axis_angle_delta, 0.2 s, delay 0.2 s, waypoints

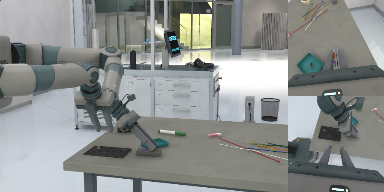R 585 -70 143, 5 56 -83, 100 -9 0, 38. L 736 77 38, 72 -6 -69, -9 -100 0, 19. Camera 1003 -1375 507, -20 96 -18, 98 20 -1

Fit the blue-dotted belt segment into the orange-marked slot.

right position: 0.0 0.0 0.0; rotation: -0.99 -0.11 0.07 0.6
left position: 0.0 0.0 1.0; rotation: 0.21 -0.96 0.17 0.9; gripper: 1.9
